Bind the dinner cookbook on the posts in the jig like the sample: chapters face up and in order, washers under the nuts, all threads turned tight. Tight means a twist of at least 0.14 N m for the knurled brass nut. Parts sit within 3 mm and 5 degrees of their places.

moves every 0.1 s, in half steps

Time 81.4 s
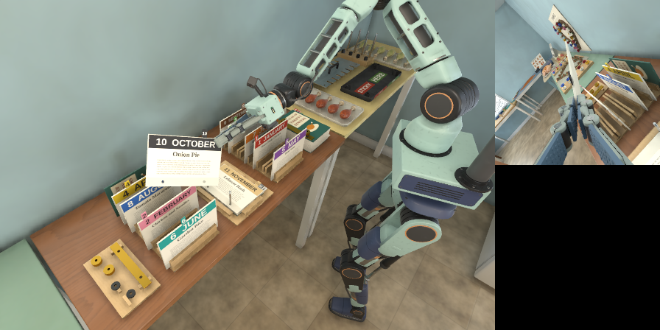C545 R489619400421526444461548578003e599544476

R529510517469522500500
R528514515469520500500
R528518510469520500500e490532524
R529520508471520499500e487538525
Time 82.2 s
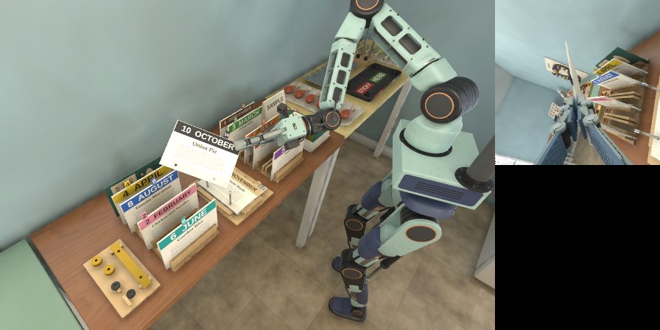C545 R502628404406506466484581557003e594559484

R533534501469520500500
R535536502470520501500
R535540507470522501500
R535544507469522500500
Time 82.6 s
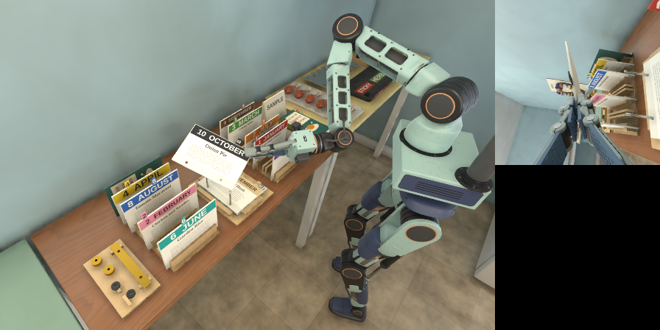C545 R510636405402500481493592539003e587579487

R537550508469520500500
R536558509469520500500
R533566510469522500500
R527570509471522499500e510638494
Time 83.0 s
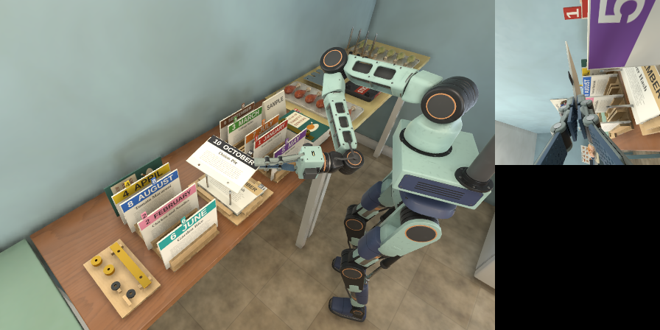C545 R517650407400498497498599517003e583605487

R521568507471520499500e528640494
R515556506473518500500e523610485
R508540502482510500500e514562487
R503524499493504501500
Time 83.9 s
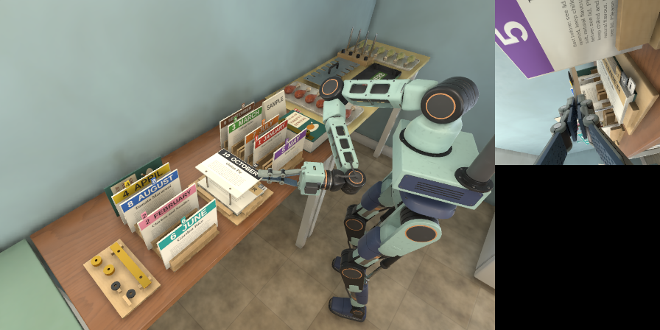C545 R520661408400499509499600501003e588630484

hold
R500502500
R500508500
R498516499
R498520499
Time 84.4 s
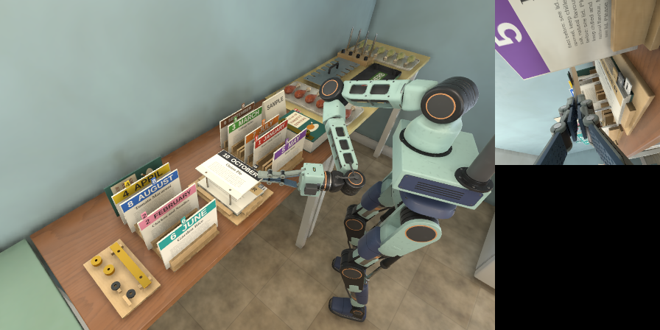C545 R520663408400499509499600500003e588631483

R500524500505500496500
R500528500510500489500
R500530500511500488500
R501532498510500485500
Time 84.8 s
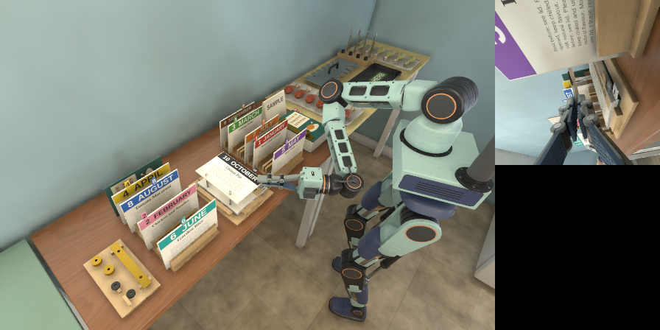C545 R520668408400501509501600506003e587632482

R499532497510500485500
R499528497508500484510
R498510499505500494507
hold
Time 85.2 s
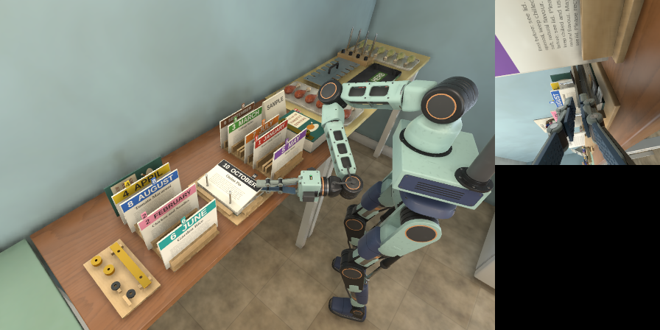C545 R519673408401509510510599512016e586632481

hold
hold
hold
R521498499
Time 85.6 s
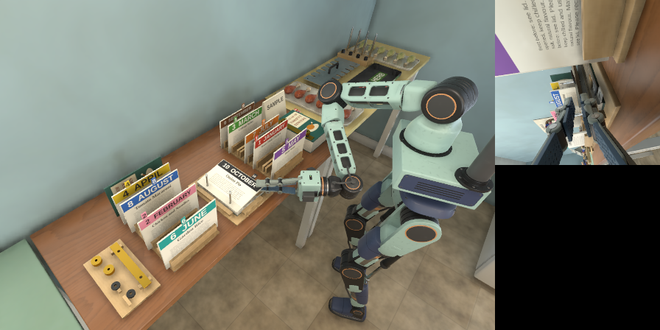C545 R520673408401509510510599512013e586632482

R540496496
R544490493503498499500
R536482492509494500500
R512464490517486502500
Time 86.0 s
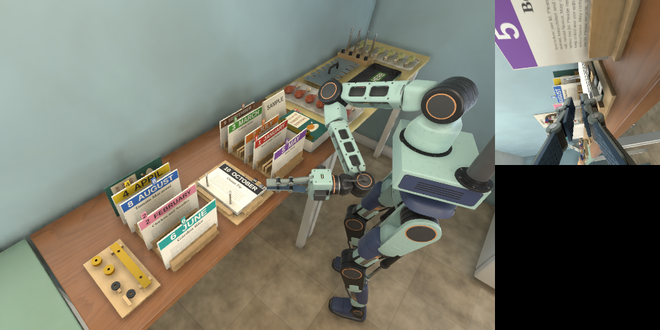C545 R528670406401509507510598517013e587632482

R484450487524478501511e477414515
R457434487529476501500
R446426488529476501500
R441420492530476499500
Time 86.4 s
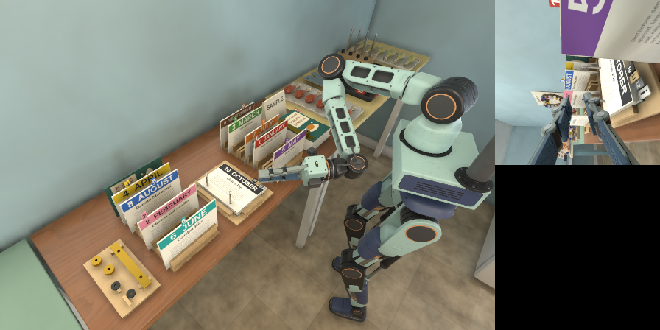C545 R519655404401508491504592538024e583610486

R439416500531474500500
R450416510530474502500
R462420525529474501500
R477432544529474501500
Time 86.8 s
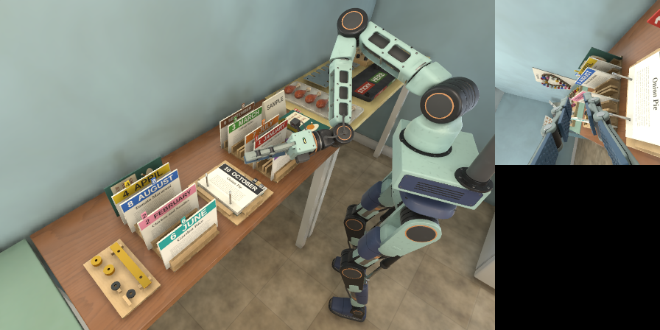C545 R509638407404511474494581558024e590576489

R488444563529476501500
R500458583529476501500
R509472592529474501500e620436524
R513484601530474502500e619468532
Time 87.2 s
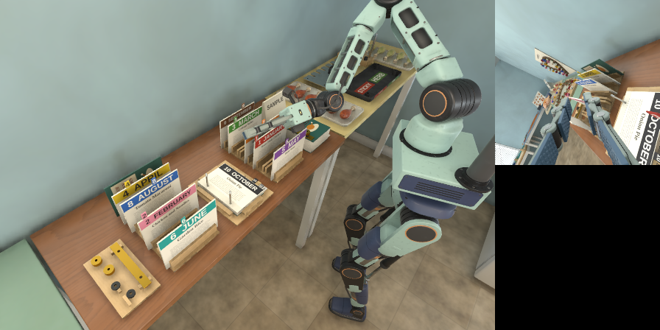C545 R509630425410518460481567572024e613554492

R513490606530476502500e611494533
R512496603529478501500e587496520
R513500601527478500500e547476495
R514504599529478501500e515458476
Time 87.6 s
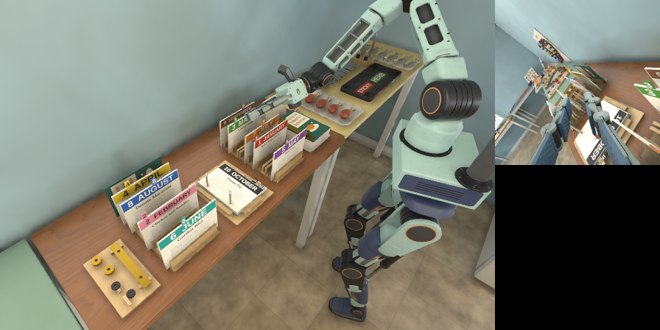C545 R512629448417527451468550580024e631550496

R517506601529476501500
R518506604530474499500
R518508604530474499500
R517510603530474499500
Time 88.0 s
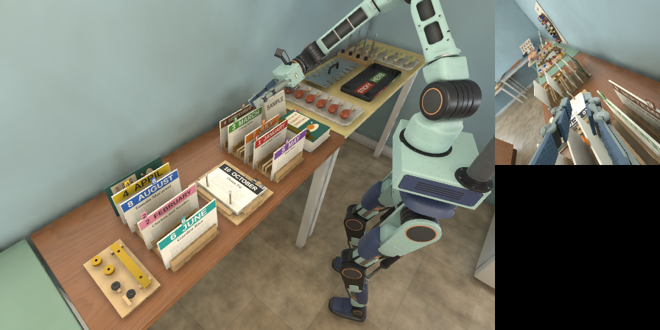C545 R516630471427539443453532582024e629544490

R517512606531474500500
R517514603531476500500
R514518599529476501500
R509526592529476501500
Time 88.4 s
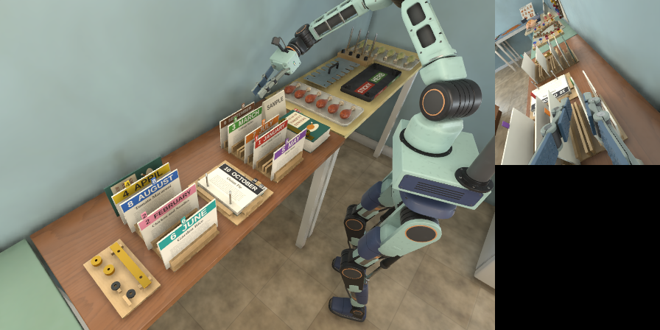C545 R519633493438552441437514577024e623548492

R505534581530476502500
R499536558526480502500
R494538537520486501500
R493530519511492501500
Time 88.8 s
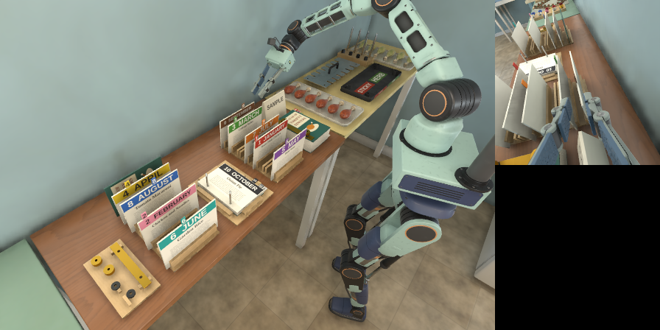C545 R519641505446561442427501569024e616556495

R496514507504496500500
R499504502
hold
hold
R500500500
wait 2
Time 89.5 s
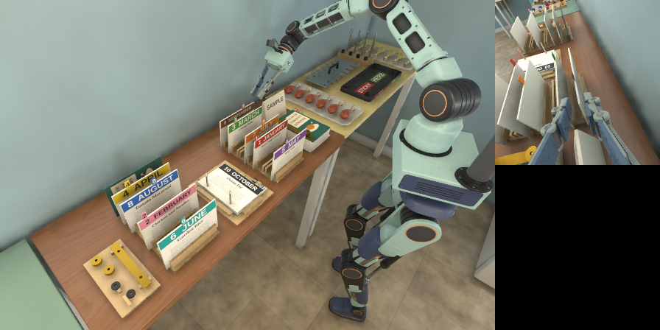C545 R519642505447562442427500568024e615558495

R496510495
R490520488502500501500
R482532482e497514505
R480536478
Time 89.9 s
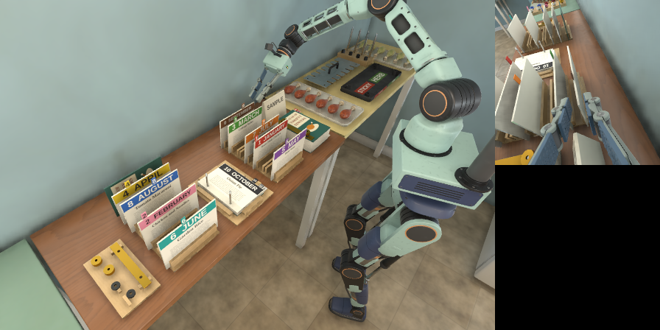C545 R517646503446562443427499568024e614559496

R482534482
R487524486
hold
R499502497
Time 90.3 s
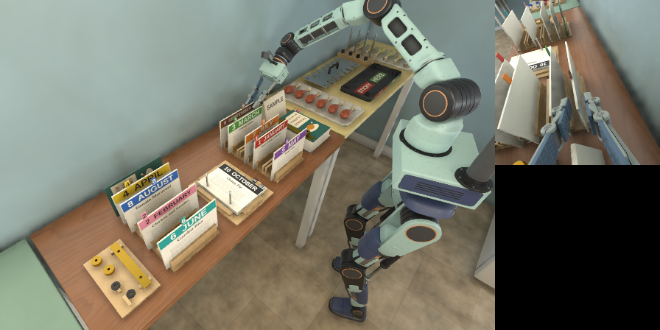C545 R514651500446562443427500568024e612562497

hold
R500500500500500500476
hold
hold
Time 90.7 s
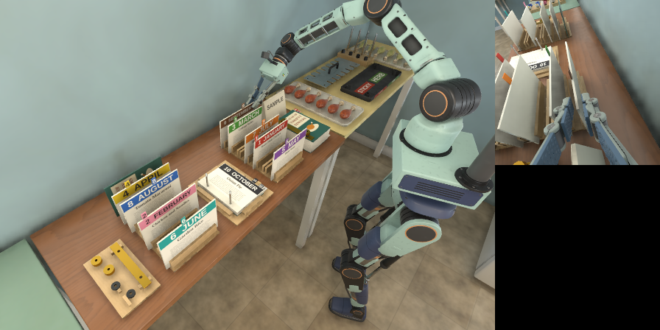C545 R514651500446562443427499568012e612562496

hold
hold
hold
hold
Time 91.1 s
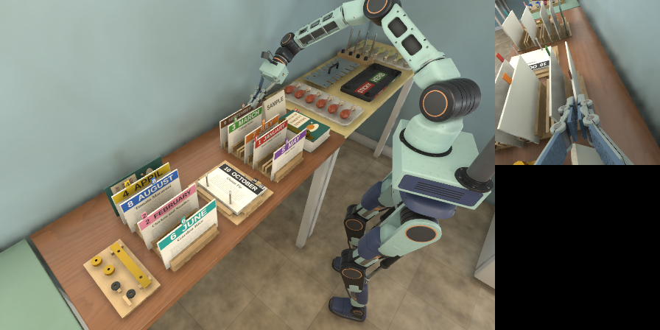C545 R514651500446562443427500568003e612562496

hold
R500476500
R500448500
R500424500
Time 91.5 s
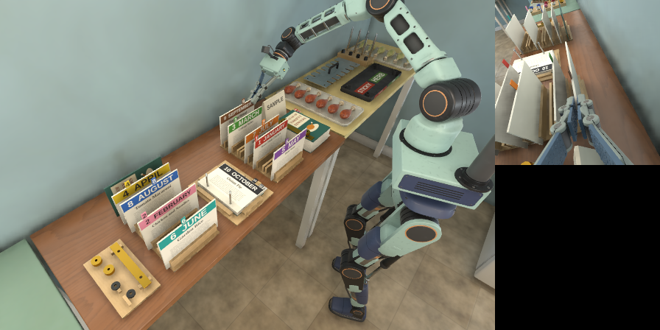C545 R514644500446562443427499568003e613559495

R496414498497502501500
R486412493488508501500
R474416484482512500500
R465422477475516501500
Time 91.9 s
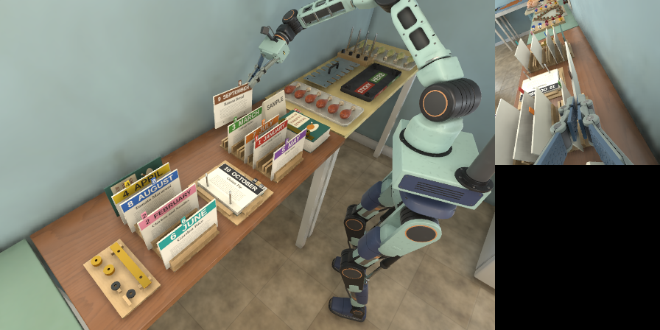C545 R510626498443557441432506573003e614551491

R459428470469520500500
R460436464467522499500
R464444457469522500500
R470458444468522501500
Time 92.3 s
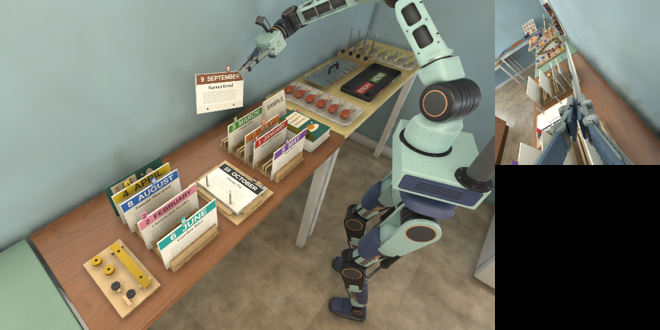C545 R502613489433544440444524579003e615547488

R479472435468522501500
R487488426469522500500e531480496
R495498419469522500500
R501508411469520500500
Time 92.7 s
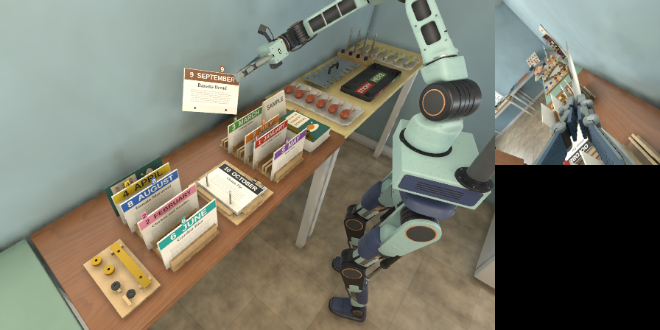C545 R499611472423529444458543580003e621542487

R504514410470520501500
R506518406469520500500
R507520404469520500500
R509522404469520500500
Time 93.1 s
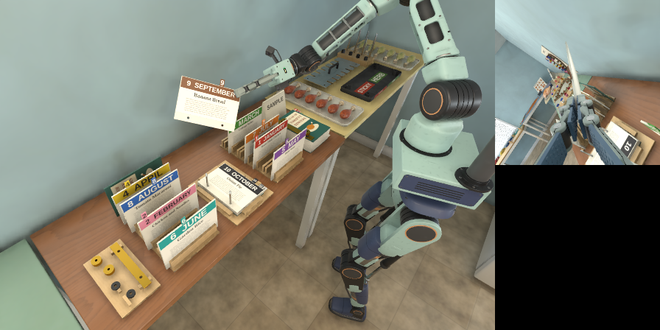C545 R501615452414518451471561574003e627545491

R510524402467518499500
R512528403467518499500e465538516
R511530404469520500500e438530502
R511532409470522498500e423538496
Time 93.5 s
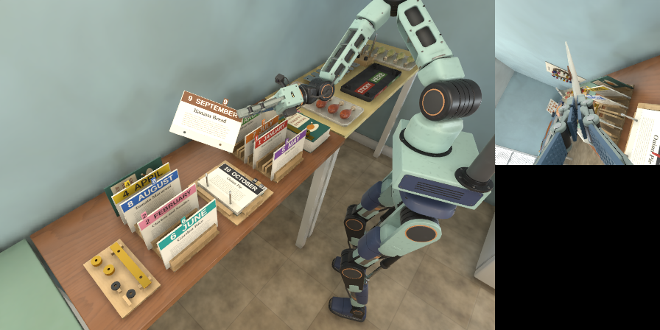C545 R503621431408507462481577560003e620553494

R511534413470520498500e414556496
R515540418470520498500e406578494
R517542423470520498500e405600492
R523548433469520500500
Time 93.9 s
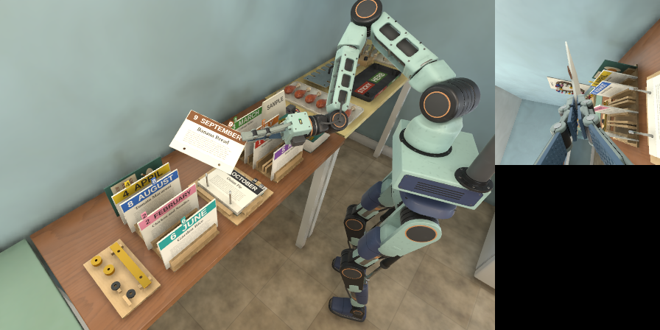C545 R507630413403501476491590543003e600569493

R528554447470520501500
R532564465470520501500
R538570479470522498500
R539578493469522500500
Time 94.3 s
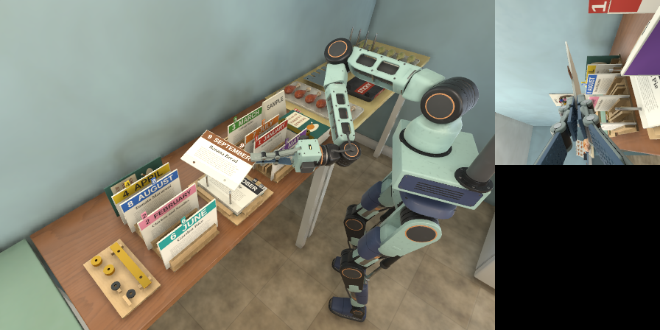C545 R514644406400499493497597523003e586599489

R534580504469520500500
R525574508470520501500
R520564508473518500500
R511544506483512498500
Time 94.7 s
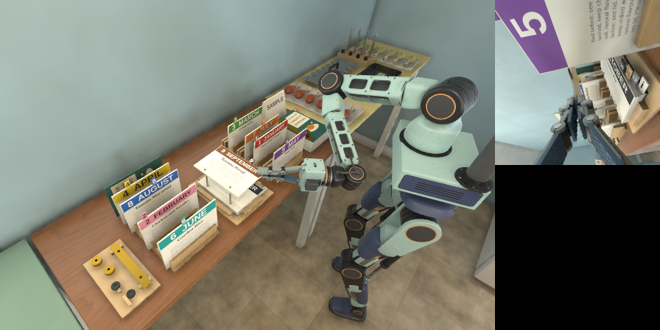C545 R520659408400499507499600502003e585624484

R503524504492506498500
R499510502
hold
hold
hold
